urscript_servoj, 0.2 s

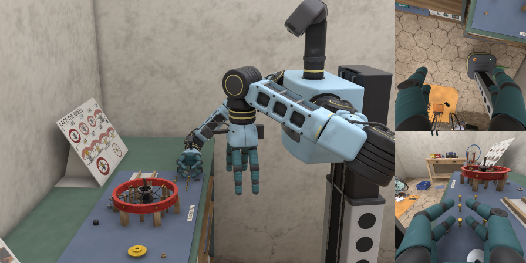R joints 51 70 -94 74 -1 71 138, 423 -282 52, 17 96 -21, 98 -17 0, 18, tips 19 -17 131, 19 17 131, -19 17 131, -19 -17 131. L joints 103 88 -76 127 -72 111 -48, 331 340 294, 0 0 -100, 0 -100 0, 112, tips 19 66 131, 19 -66 131, -19 -66 131, -19 66 131. Torso joints 714. Base. Camera 496 1219 683, -7 -95 -30, -100 8 -2
servoj([0.8895, 1.2271, -1.6448, 1.2867, -0.0109, 1.2445, 2.4103]) # right
rq_move(214) # right
set_thumb([0.019, -0.017, 0.131]) # right
set_index([0.019, 0.017, 0.131]) # right
set_middle([-0.019, 0.017, 0.131]) # right
set_ring([-0.019, -0.017, 0.131]) # right
servoj([1.7915, 1.5384, -1.3178, 2.2207, -1.2652, 1.9387, -0.8308]) # left
rq_move(0) # left
set_thumb([0.019, 0.066, 0.131]) # left
set_index([0.019, -0.066, 0.131]) # left
set_middle([-0.019, -0.066, 0.131]) # left
set_ring([-0.019, 0.066, 0.131]) # left
set_torso([0.714])
set_base([0.000, 0.000, 0.0000])

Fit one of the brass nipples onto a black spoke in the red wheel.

servoj([0.8899, 1.2278, -1.6451, 1.2882, -0.0115, 1.2432, 2.4110]) # right
rq_move(232) # right
set_thumb([0.019, -0.013, 0.131]) # right
set_index([0.019, 0.012, 0.131]) # right
set_middle([-0.019, 0.012, 0.131]) # right
set_ring([-0.019, -0.012, 0.131]) # right
set_base([0.000, 0.000, -0.0004])
